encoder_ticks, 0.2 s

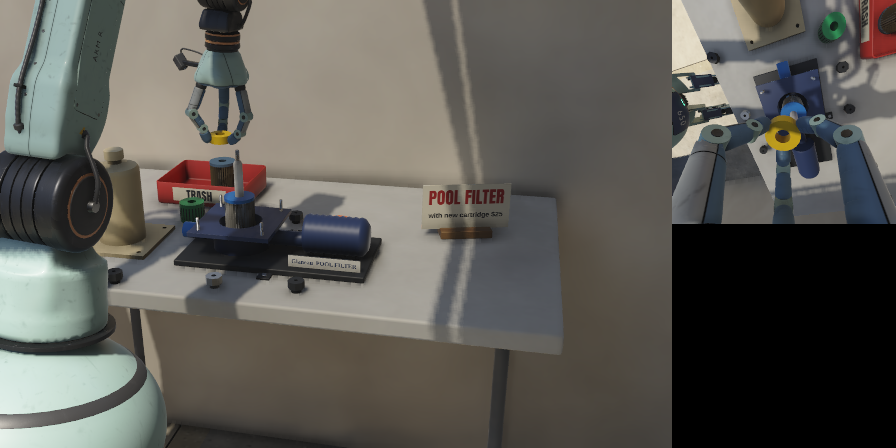R joints -6 10 98 3 63 37, 438 64 988, -4 6 -100, 84 -53 -7, 33, tips 0 -25 146, 21 12 146, -22 11 146. Torso joints 192. Base. Camera -736 -735 1389, 83 41 -38, 44 -90 -1
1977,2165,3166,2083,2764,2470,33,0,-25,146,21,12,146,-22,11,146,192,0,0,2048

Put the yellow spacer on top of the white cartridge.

2000,2182,3146,2075,2763,2531,18,0,-16,143,12,5,142,-11,5,142,192,0,0,2048
